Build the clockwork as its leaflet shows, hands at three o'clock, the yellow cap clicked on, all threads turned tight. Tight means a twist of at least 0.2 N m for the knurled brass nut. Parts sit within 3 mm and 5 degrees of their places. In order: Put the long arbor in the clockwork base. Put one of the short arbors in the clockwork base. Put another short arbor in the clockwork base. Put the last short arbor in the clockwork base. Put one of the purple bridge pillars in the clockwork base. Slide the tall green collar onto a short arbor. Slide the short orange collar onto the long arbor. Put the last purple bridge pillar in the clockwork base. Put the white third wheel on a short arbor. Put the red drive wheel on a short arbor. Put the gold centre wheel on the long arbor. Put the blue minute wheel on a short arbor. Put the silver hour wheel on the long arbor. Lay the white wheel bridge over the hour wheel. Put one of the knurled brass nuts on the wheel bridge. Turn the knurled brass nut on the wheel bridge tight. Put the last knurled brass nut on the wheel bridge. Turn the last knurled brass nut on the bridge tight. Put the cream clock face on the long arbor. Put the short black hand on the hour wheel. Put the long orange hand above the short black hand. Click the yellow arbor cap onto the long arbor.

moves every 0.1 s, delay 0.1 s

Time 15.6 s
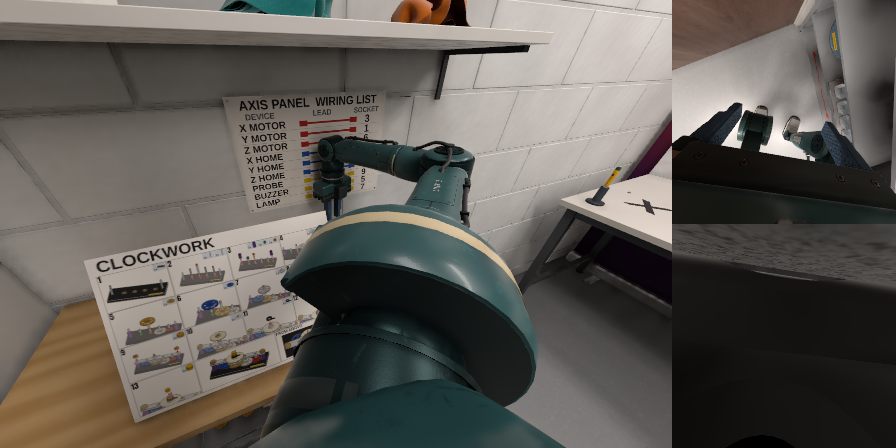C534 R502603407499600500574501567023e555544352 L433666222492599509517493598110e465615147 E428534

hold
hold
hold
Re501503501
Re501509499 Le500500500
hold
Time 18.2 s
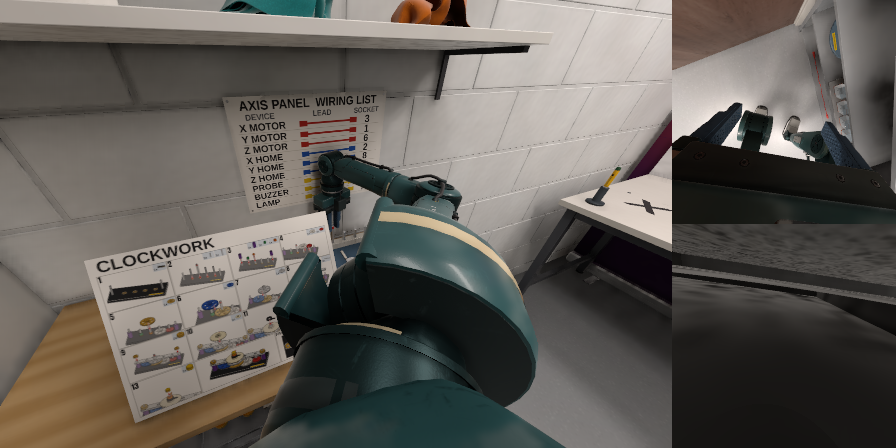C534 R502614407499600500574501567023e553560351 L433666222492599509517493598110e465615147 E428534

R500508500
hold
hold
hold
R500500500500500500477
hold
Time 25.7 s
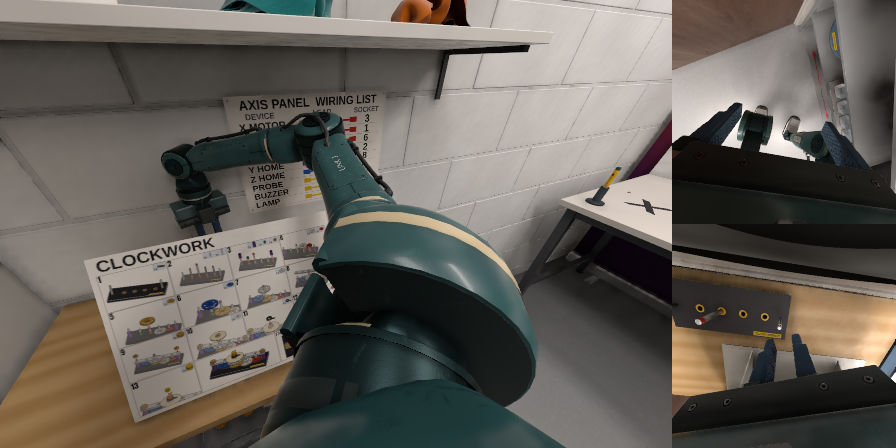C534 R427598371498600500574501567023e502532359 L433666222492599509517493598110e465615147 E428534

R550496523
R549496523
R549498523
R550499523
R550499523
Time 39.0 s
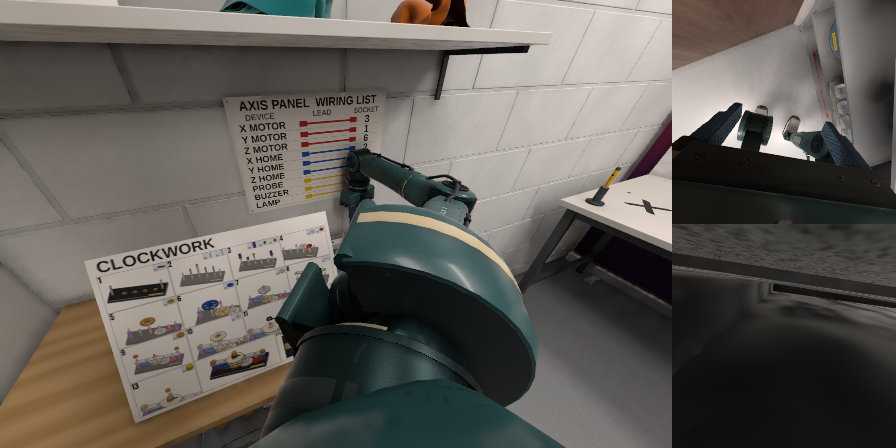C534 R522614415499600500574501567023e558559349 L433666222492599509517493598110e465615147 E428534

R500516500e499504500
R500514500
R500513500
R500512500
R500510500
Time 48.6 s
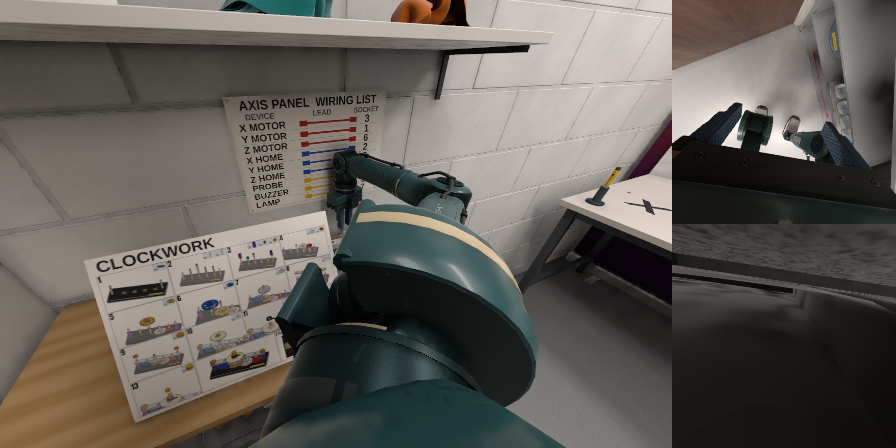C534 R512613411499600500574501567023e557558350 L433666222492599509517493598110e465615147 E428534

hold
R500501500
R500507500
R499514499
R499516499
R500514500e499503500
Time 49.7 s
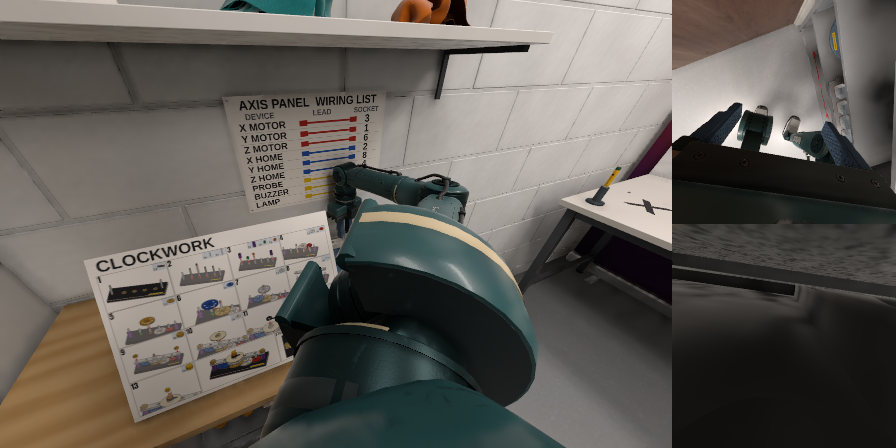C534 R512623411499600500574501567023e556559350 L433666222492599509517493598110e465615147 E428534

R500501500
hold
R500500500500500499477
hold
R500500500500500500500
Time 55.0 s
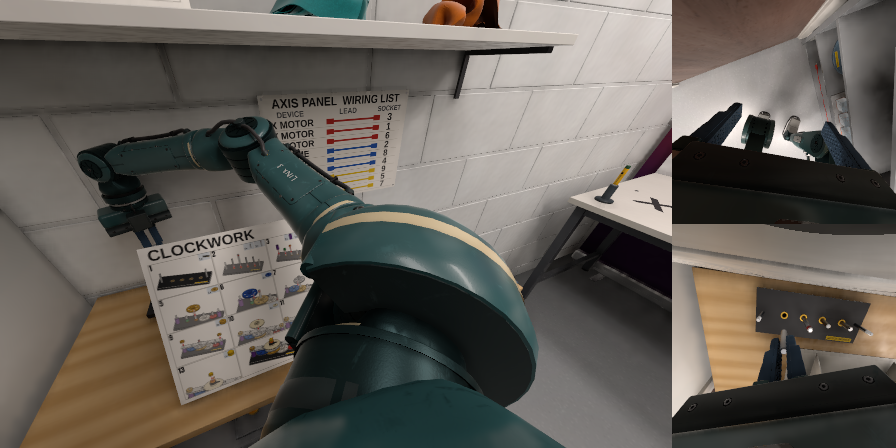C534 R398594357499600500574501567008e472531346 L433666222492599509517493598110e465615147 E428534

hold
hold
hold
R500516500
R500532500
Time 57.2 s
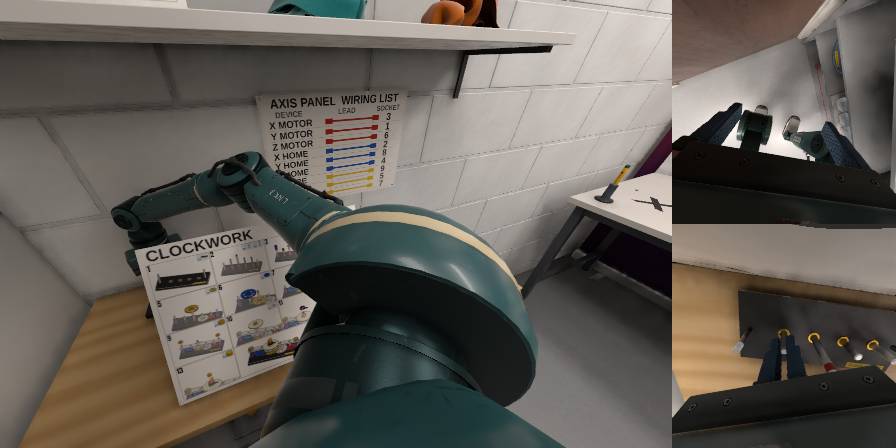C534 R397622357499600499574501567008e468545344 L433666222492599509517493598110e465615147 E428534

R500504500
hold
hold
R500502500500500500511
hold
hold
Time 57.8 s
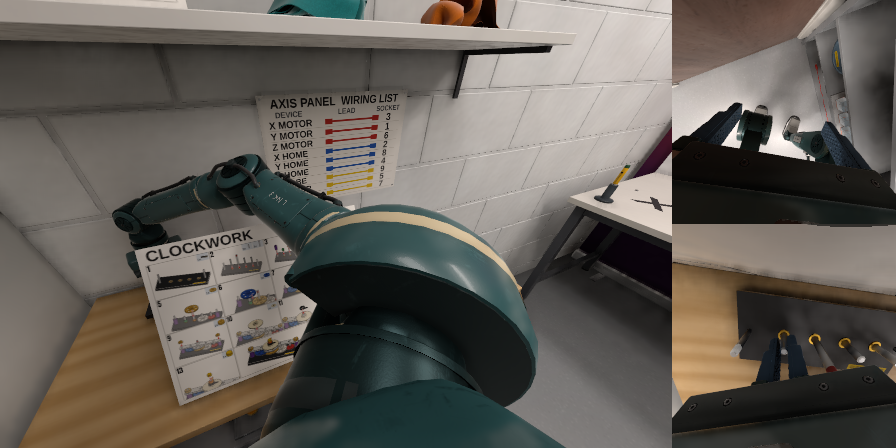C534 R397624357499600500574501567015e468545344 L433666222492599509517493598110e465615147 E428534

hold
R500494500
R500485500
R500475500
R500469500
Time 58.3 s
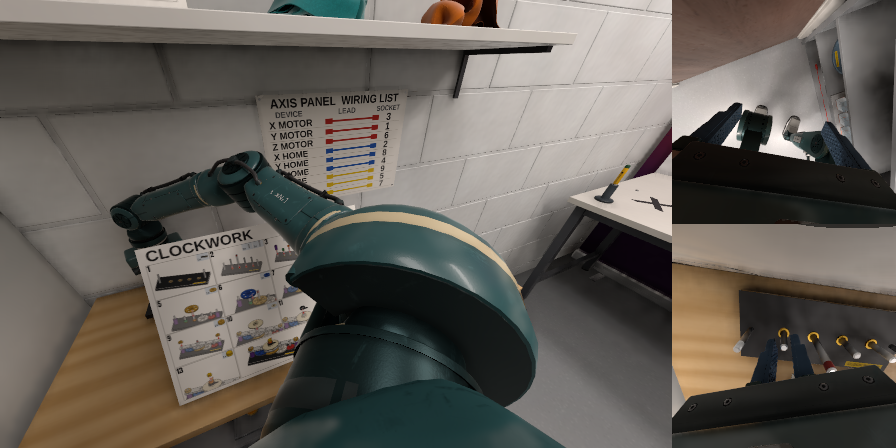C534 R397620357499600500574501567019e469544344 L433666222492599509517493598110e465615147 E428534

R502464501500500500514
R505461502e509478505
R515465506e519477510
R530477512
R543488518
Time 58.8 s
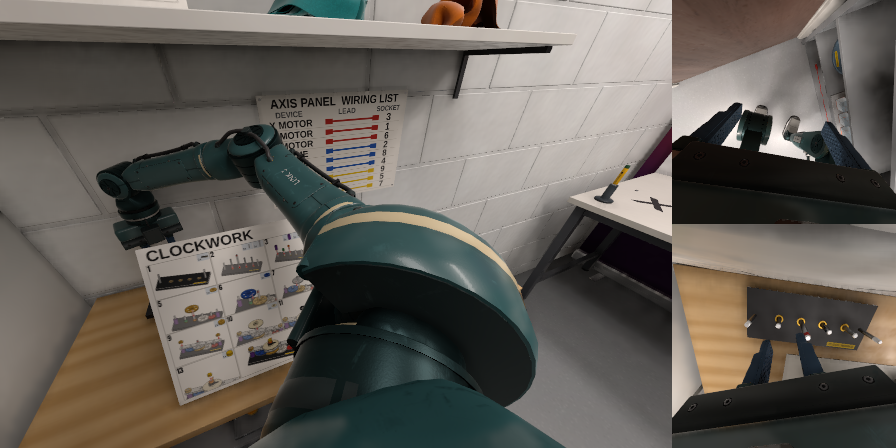C534 R401602359498600500574501567033e474534348 L433666222492599509517493598110e465615147 E428534

R549493520
R551495521
R551496520
R552497521
R551497521e549505509
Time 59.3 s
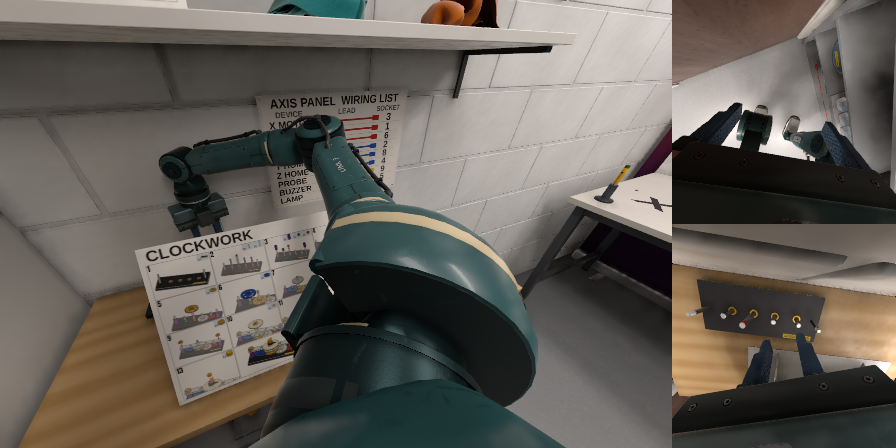C534 R427599369498600500574501567033e499533359 L433666222492599509517493598110e465615147 E428534

R551497521
R552497521
R552497521
R552497521
R551497521
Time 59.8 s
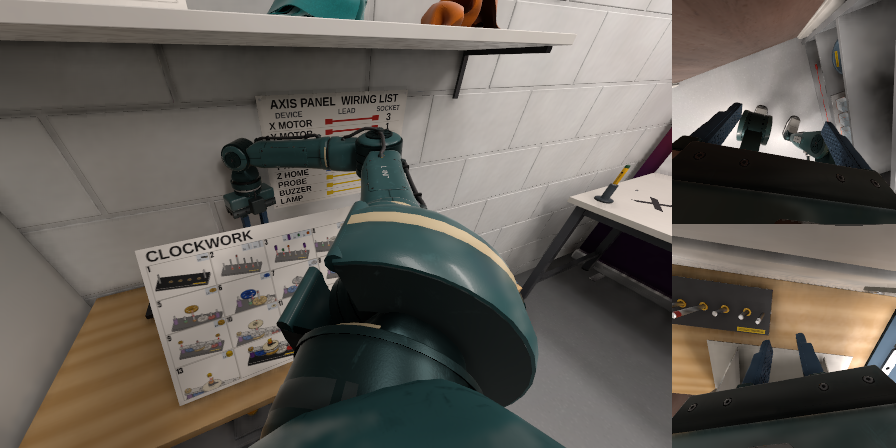C534 R454597380498600500574501567033e525539361 L433666222492599509517493598110e465615147 E428534

R552497521
R551498521
R552499521e533525487
R551500520e530523486
R551502520e527522485
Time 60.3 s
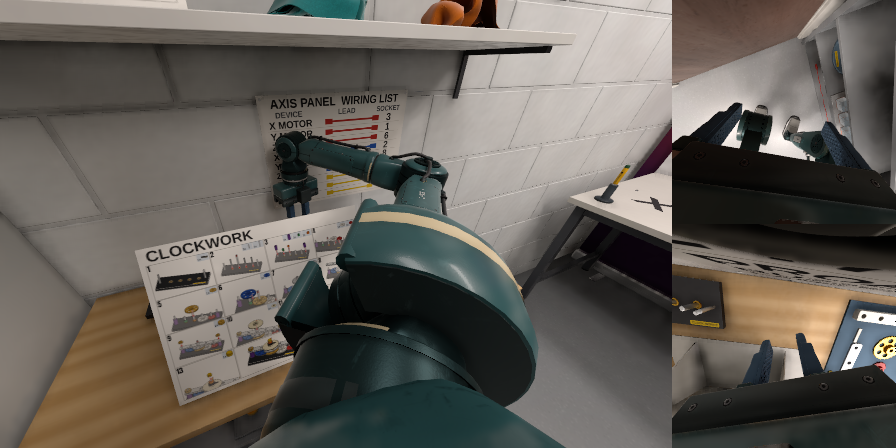C534 R481596391498600500574501567033e546550356 L433666222492599509517493598110e465615147 E428534

R552506520e524519485
R551510518e523517484
R551513517e521514484
R551515517e519511485
R550517516e517508486
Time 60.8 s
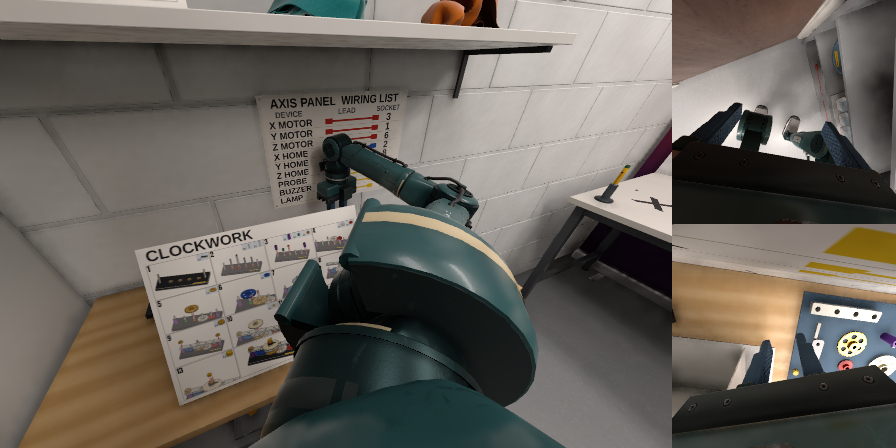C534 R506600400498600500574501567033e559560348 L433666222492599509517493598110e465615147 E428534

R551518516e515508487
R550518515e513506488
R550518515e511505489
R548518514e508504492
R543516511
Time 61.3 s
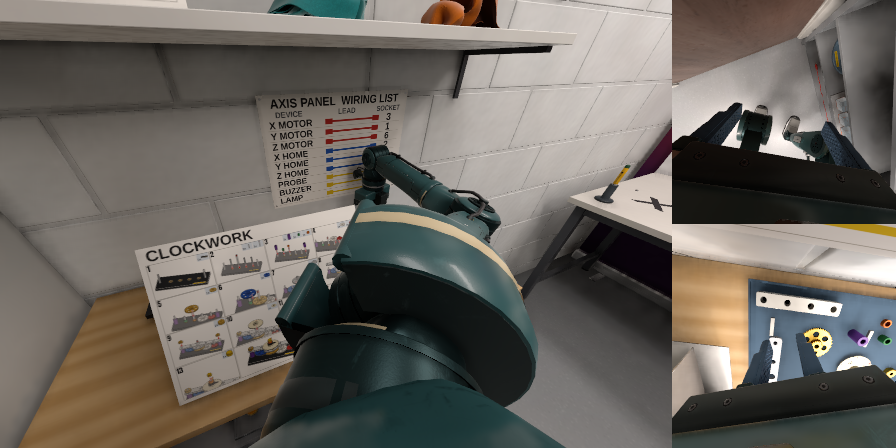C534 R534610408498600500574501567033e567564341 L433666222492599509517493598110e465615147 E428534

R534513509
R525509507
R514505504
R506502502
hold
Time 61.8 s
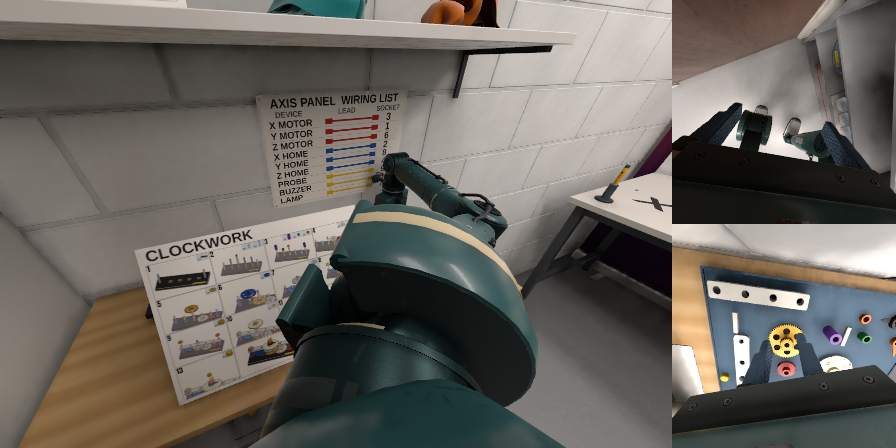C534 R548615412498600500574501567033e568565339 L433666222492599509517493598110e465615147 E428534

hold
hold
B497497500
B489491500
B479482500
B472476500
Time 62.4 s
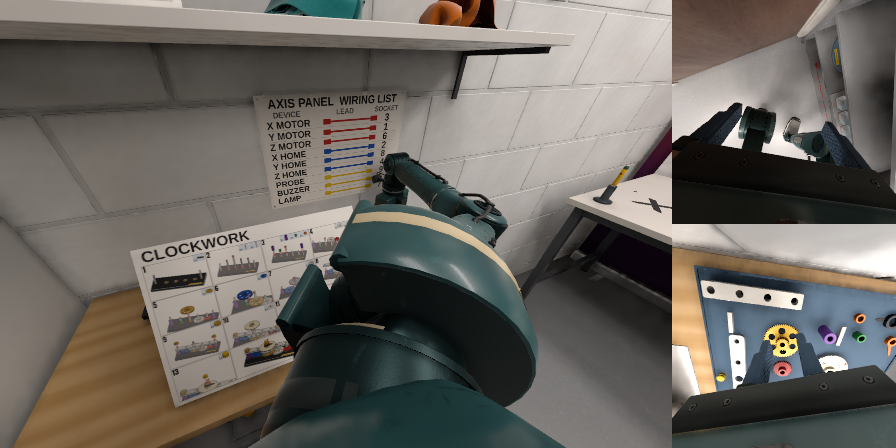C534 R548615412499600500574500567033e569564339 L433666222492599509517493598110e465615147 E428534

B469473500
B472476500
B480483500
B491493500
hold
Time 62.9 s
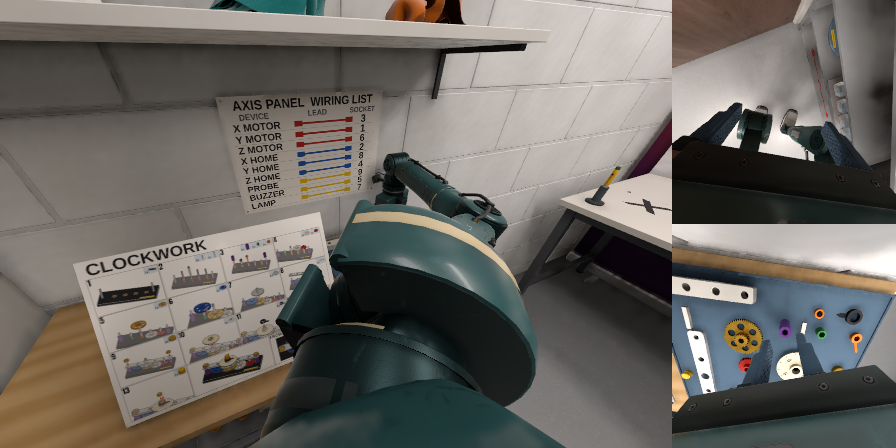C534 R548616412498600500574501567033e567564339 L433666222492599509517493598110e463615146 E428534

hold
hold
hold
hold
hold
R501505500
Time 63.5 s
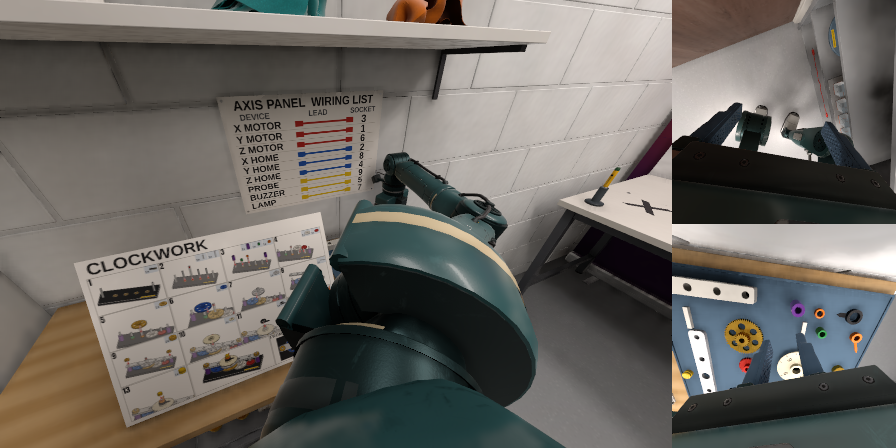C534 R548615412499600500574501567033e569564339 L433666222492599509517493598110e465615147 E428534

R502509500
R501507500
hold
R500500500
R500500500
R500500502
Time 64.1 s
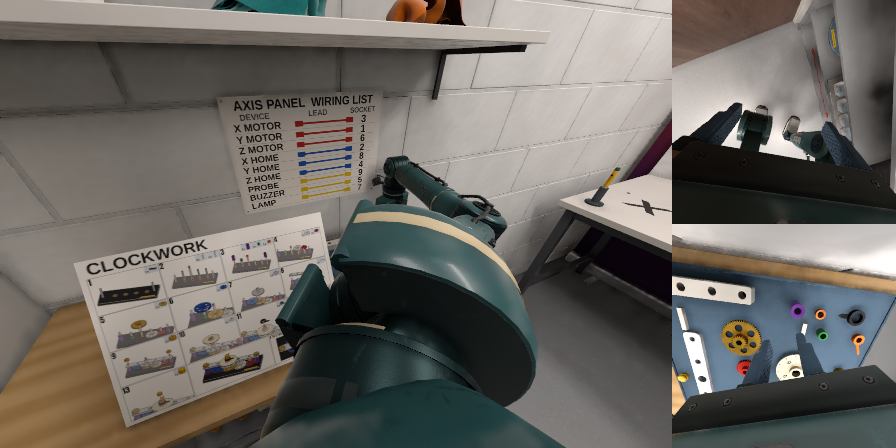C534 R548618412499600500574501567033e568565339 L433666222492599509517493598110e465615147 E428534

R499498513500503500500
R499497524500506500500
R498499526500507500500
R499502520500506500500
R500502511
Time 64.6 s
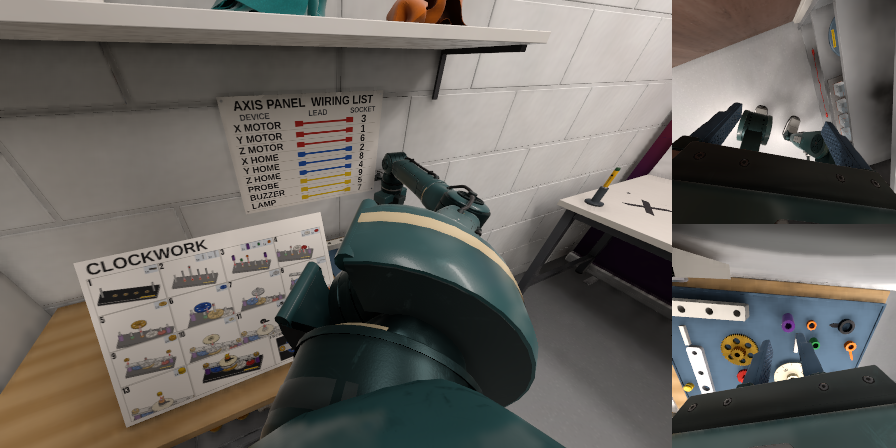C534 R548617419498600500579501562033e562562345 L433666222492599509517493598110e465615147 E428534

R500501504
hold
hold
R500508500
R501515500
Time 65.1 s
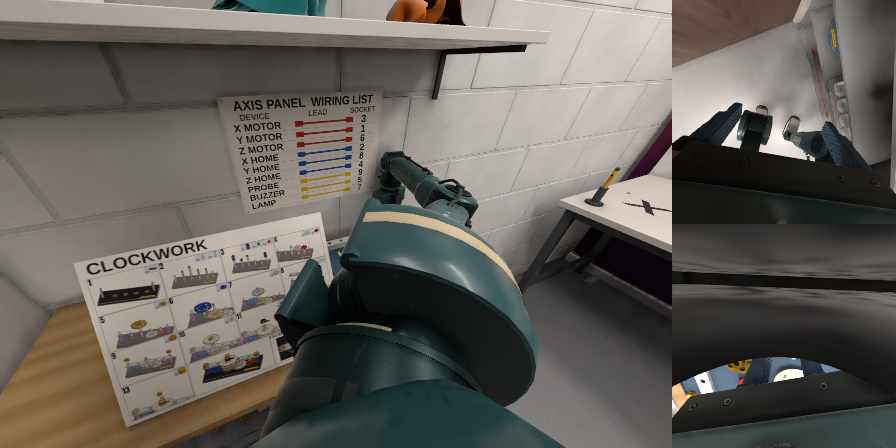C534 R548618423498600500580501560033e559561348 L433666222492599509517493598110e465615147 E428534

R501521500
R500521500
R500517500
R500509500
R500504500
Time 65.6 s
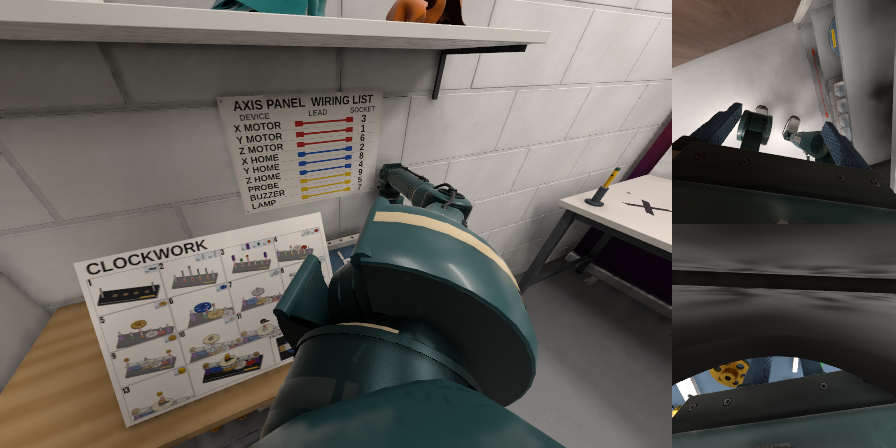C534 R548627423499600500580501560033e557563348 L433666222492599509517493598110e465615147 E428534

hold
hold
R500499500500500500467
hold
R500500500
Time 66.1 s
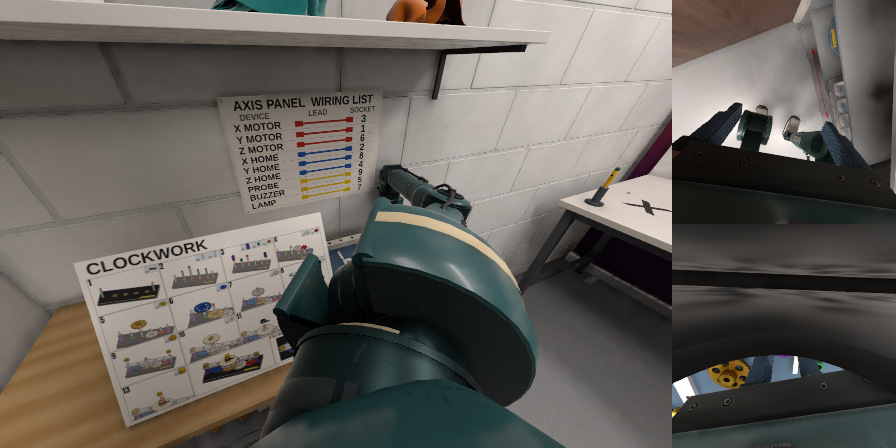C534 R548628423499600500580501560025e557563348 L433666222492599509517493598110e465615147 E428534

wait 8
R499501500
hold
hold
R500494500
R499486498
R496478486500495500500
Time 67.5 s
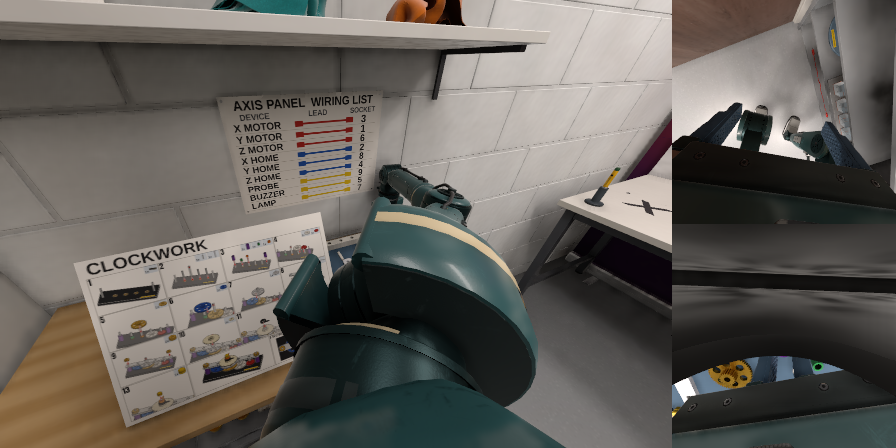C534 R548627423499600500580501560019e557563348 L433666222492599509517493598110e465615147 E428534

R492474472500490500500e528506478
R483474461500487500500
R472478458500487500500
R462482460499486500500
R456484464499485500500e506503493
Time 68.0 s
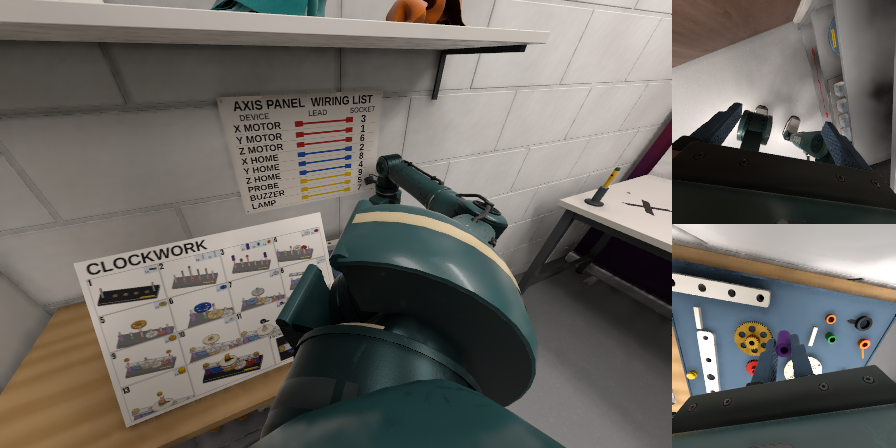C534 R543616411499600501571500570019e570565338 L433666222492599509517493598110e465615147 E428534

R452485468499485500500e498501502
R450485471499485500500
R448485474499485500500e492485513
R447485476499485501500
R447485478499486501500
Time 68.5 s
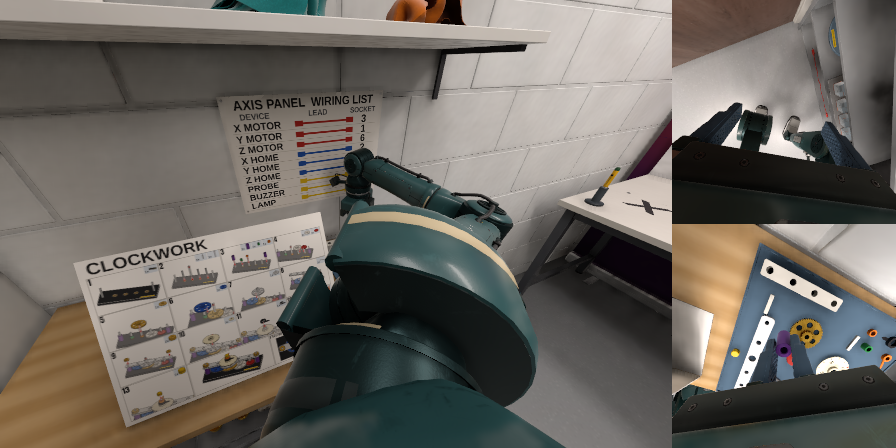C534 R517607393500600501548499588019e570563339 L433666222492599509517493598110e465615147 E428534

R446485480499486500500
R445486481499485500500
R445487482499485500500
R445489483500486501500
R445491484500486501500
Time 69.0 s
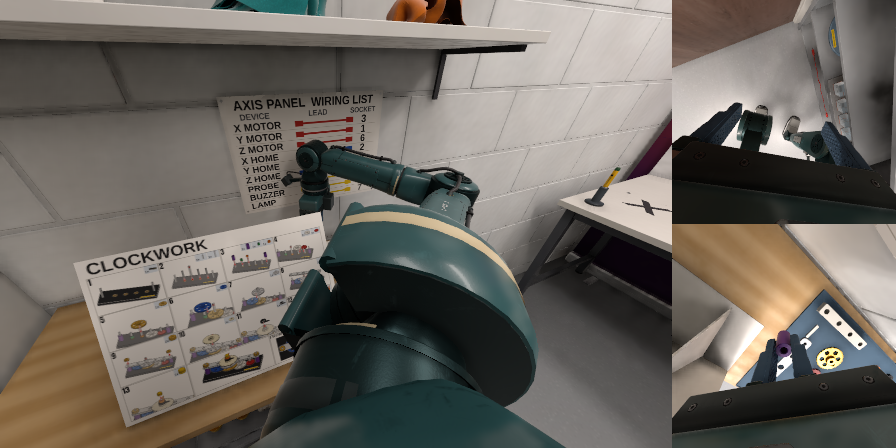C534 R489599382500600500524500597019e557554351 L433666222492599509517493598110e465615147 E428534

R444494485500486501500
R443497486500485500500
R443500486500485500500
R443502487500486500500e447478509
R443503487500486501500e446480506
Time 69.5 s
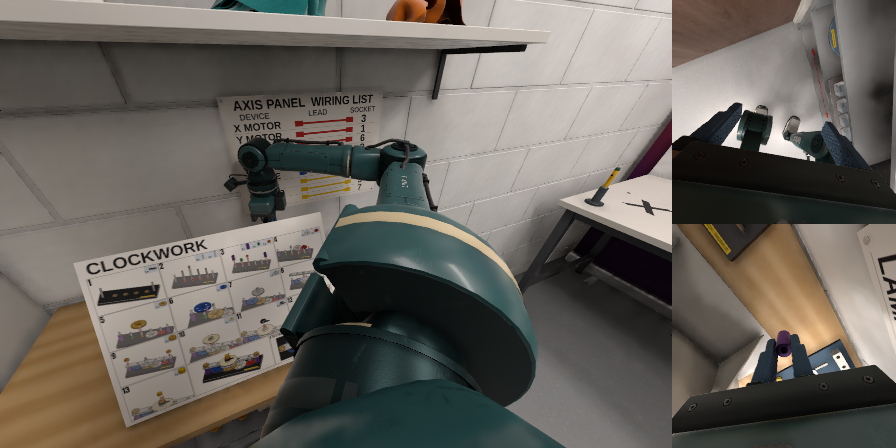C534 R460596374500600500498500600019e534543360 L433666222492599509517493598110e465615147 E428534

R442503488500486501500e445481501
R444507488500485501500e444487497
R445509490500486501500e446492493
R454515491500487501500e453499492
R465519494500489501500e463503492
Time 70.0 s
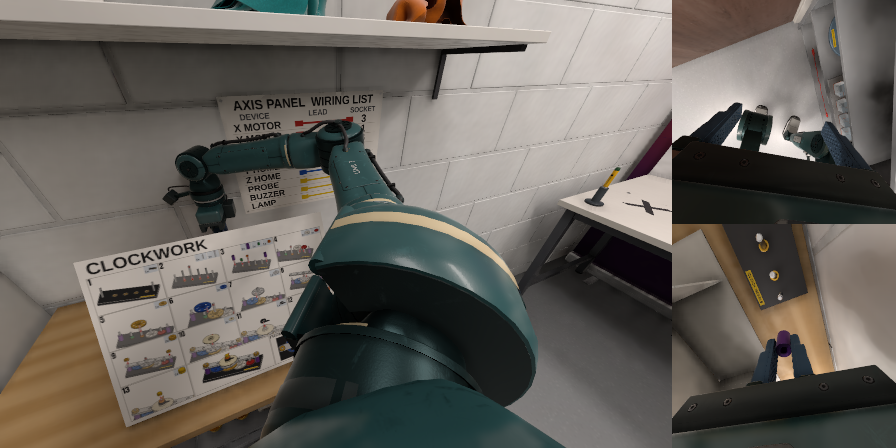C534 R430599368500600500473500596019e505535360 L433666222492599509517493598110e465615147 E428534

R482520498
R494516500
R500508500
hold
R500500500
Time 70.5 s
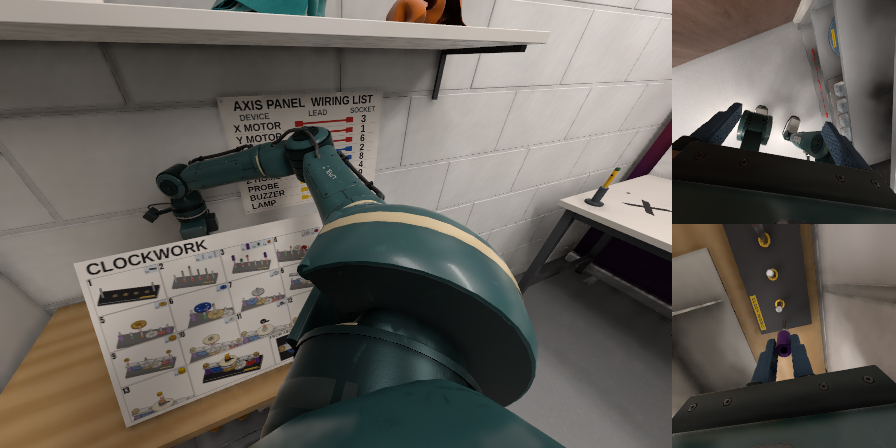C534 R421608366499600500464500593019e494537358 L433666222492599509517493598110e465615147 E428534

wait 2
R500501500
R500504500501500500500
R500506501
R500509500
R500514500
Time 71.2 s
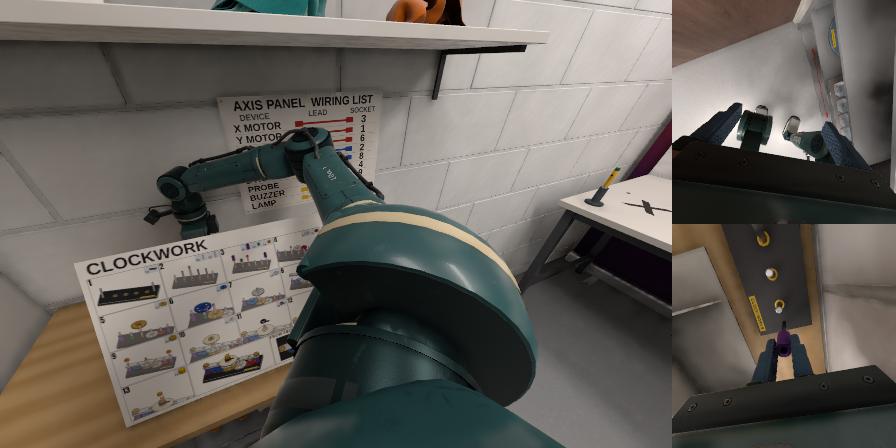C534 R421609366499600500464499593019e494538358 L433666222492599509517493598110e465615147 E428534

R500519500
R500521501
R500522500
R500522500
R500521500
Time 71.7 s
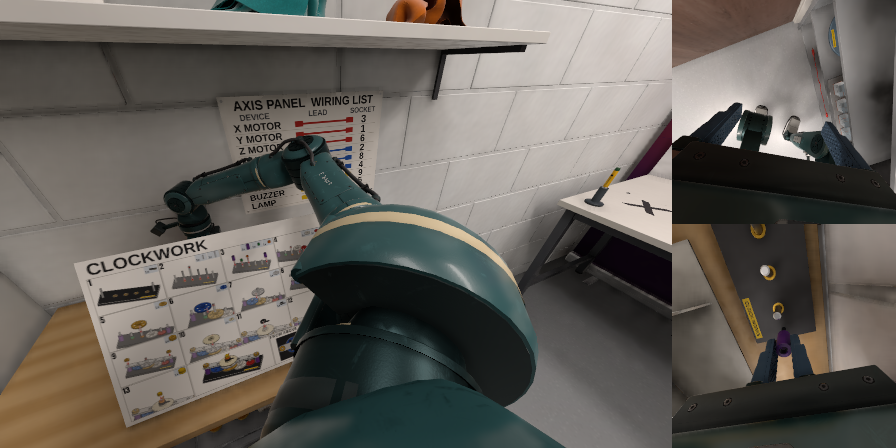C534 R420618366499600500464499593019e492541358 L433666222492599509517493598110e465615147 E428534

R500515500
R500509500
R500504500
hold
hold
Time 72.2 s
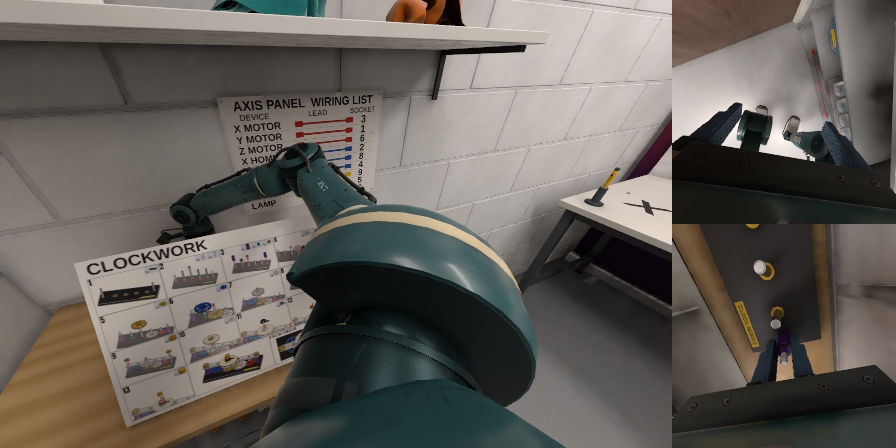C534 R420625366499600500464499593019e491544357 L433666222492599509517493598110e465615147 E428534

R500502500
R500501500500500500510
hold
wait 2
R500498500
R500489500e502492500
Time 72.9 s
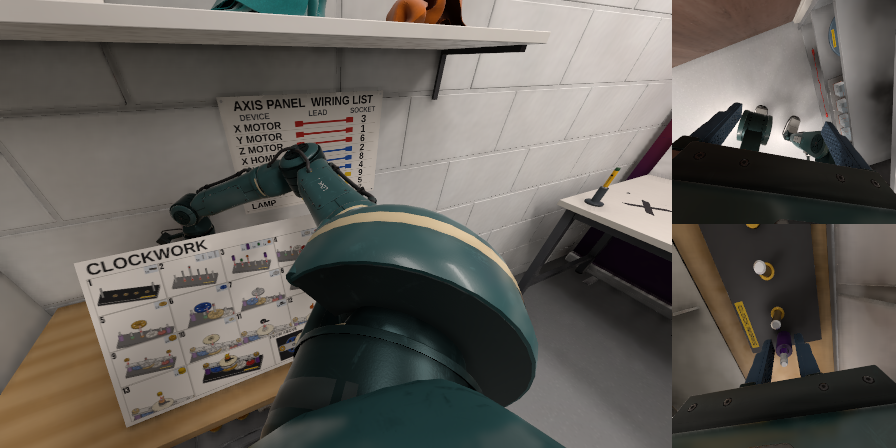C534 R420625366499600500464499593029e491544357 L433666222492599509517493598110e465615147 E428534

R500477500
R500467500
R503463501
R513464505500502500500
R525469509500503500500
